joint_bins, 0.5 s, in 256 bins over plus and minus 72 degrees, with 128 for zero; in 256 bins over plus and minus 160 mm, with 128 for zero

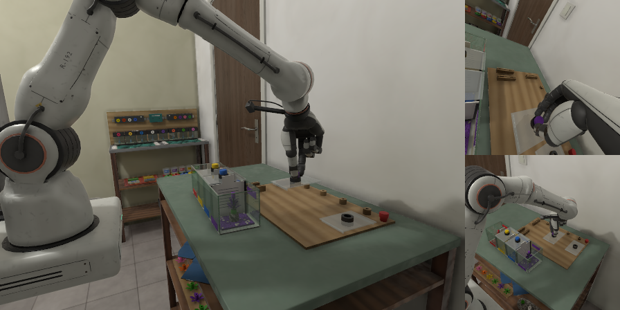R joints 10 23 99 35 49 -100, 687 11 150, 4 0 -100, 72 70 3, 12, tips 21 50 176, 35 85 179, 8 82 177, -14 61 79, -31 60 72. Torso joints 515. Base. Camera 229 -618 353, 37 91 -19, 92 -38 -4

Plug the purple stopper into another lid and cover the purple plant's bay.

126 91 163 129 124 132 0 128 128 128 128 128 128 128 128 128 128 128 128 128 128 128 128 128 128 128
